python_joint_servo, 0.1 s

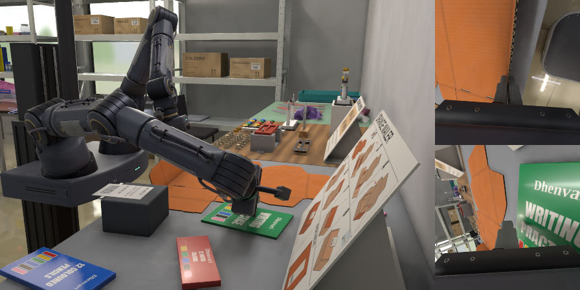R joints 21 74 10 28 26 90 -19, 662 -211 853, 1 85 -53, 0 -53 -85, 0. L joints -27 29 15 126 -57 41 -1, 357 33 874, 29 1 -96, -95 -4 -29, 2. Torso joints 456. Base. Camera 837 -1050 1195, -30 92 -24, 95 31 1
right.servo_j([0.358, 1.285, 0.175, 0.482, 0.462, 1.577, -0.331])
right.gripper.move(0.000)
left.servo_j([-0.465, 0.503, 0.260, 2.197, -1.002, 0.722, -0.025])
left.gripper.move(0.002)
torso.move(0.456)
base.move(0.000, 0.000, 0.000)

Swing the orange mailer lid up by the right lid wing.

right.servo_j([0.358, 1.285, 0.175, 0.483, 0.462, 1.576, -0.331])
left.servo_j([-0.457, 0.479, 0.281, 2.182, -0.959, 0.752, -0.069])
left.gripper.move(0.000)
